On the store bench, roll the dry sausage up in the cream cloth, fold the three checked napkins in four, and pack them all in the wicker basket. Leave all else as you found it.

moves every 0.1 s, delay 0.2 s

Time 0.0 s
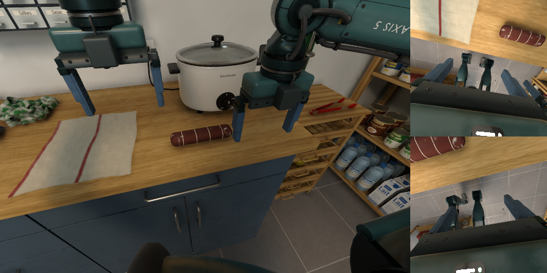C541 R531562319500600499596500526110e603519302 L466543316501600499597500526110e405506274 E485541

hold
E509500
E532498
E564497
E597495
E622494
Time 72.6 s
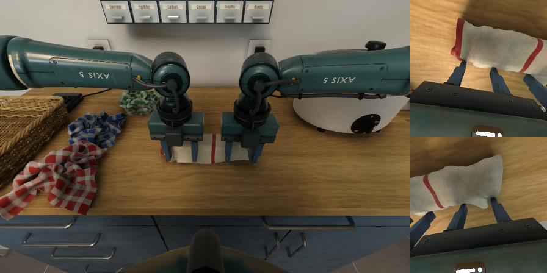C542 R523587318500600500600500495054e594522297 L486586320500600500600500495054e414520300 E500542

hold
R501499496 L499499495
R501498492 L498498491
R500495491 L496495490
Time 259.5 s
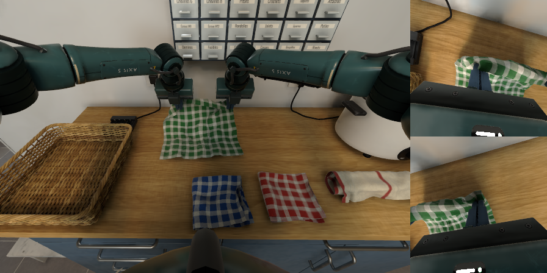C542 R523588383500590544600500500001e575529306 L478587383500590544600500500001e425526306 E500542

R501503481490501500500 L499505479489499500500
R501505484491500500500 L500506480490500500500
R500506485492500500500 L499507482492500500500
R500506486493500499500 L499508483493499500500
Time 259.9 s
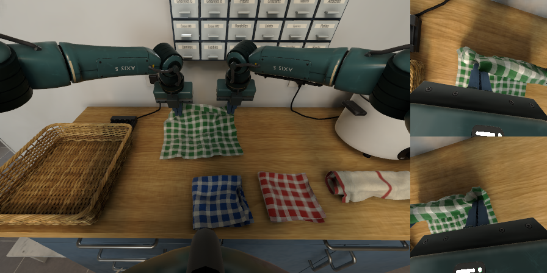C542 R523589375500595531600500499001e576528306 L478589374500595531600500500001e424525305 E500542

R500507486493500499500 L499508484493499500500
R500508487493500500500 L500509484493500500500
R501509488493500500500 L500509485493500500500
R501511488494500500500 L500510486493500500500
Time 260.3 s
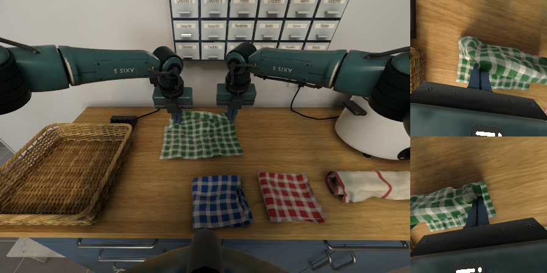C542 R523592368500598519600500499001e576530306 L478593366500598519600500500001e422526305 E500542

R500512489495500500500 L500511487494500500500
R500512489495500500500 L499511488495500500500
R500512489495500500500 L499512488496500500500
R501513490495500500500 L500512488496500500500
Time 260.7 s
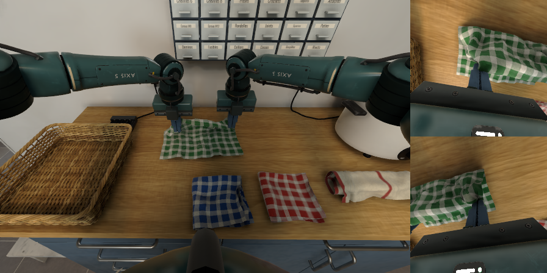C542 R523596364500599511600500499001e576531306 L478597361500599511600500500001e422528305 E500542

R501514490496500499500 L500513489495499500500
R500515490497500499500 L500514489496499500500
R500516490497500500500 L500514489497500500500
R500516491497500500500 L499514489
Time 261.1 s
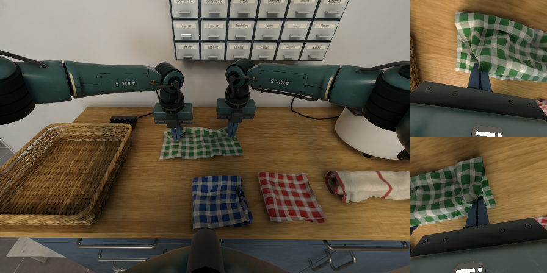C542 R523602359500600504600500499001e577534306 L478602355500600504600500500001e421530305 E500542

R501515492498500500500 L500514490498500500500
R500509495 L500509494
L500503498
hold
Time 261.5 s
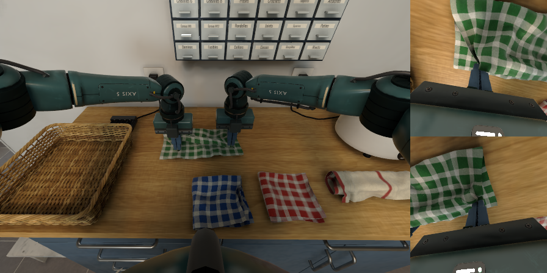C542 R523609355500600500600500499001e578538306 L478609351500600501600500500001e420533305 E500542

hold
R501503498 L500502496
R502505496 L501504491
R502506495 L501506489
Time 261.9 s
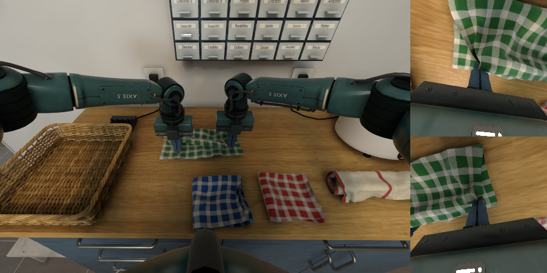C542 R523610354500600500600500499001e578538306 L478610349500600500600500500001e420534305 E500542

R501506495 L501506490
R501507496 L500506492
R501506497 L500505494e500498500
R500505497 L499505495
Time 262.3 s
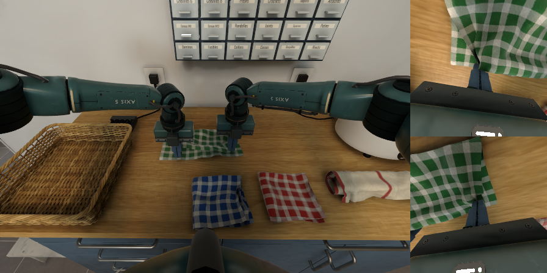C542 R523612352500600500600500499001e579539306 L479612346500600500600500500001e418534305 E500542

R500505496 L500505495
R500504498 L500504497
R501503500 L499502499
R501502500 L499502500
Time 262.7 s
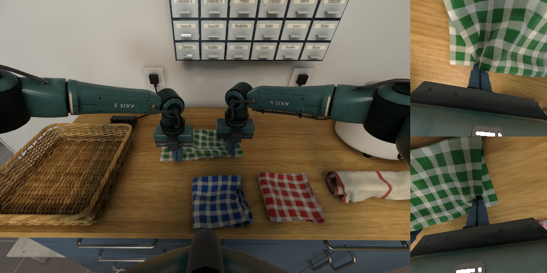C542 R523614351500600500600500499001e580540306 L479614343500600500600500500001e418534305 E500542

R501502500
L500502500
R500502500
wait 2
R501501500500499500510 L498502500499500500510
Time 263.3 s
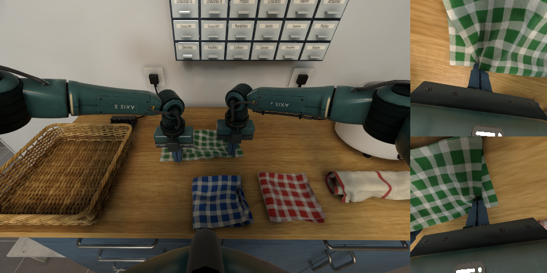C542 R523615351500600500600500499001e580540306 L479615344500600501600500500001e418534305 E500542

R502501500500499500508 L496502500499500500511
R503501501 L496502500
R502500501499500500504 L497501500500500500506
R503500500 L496501500
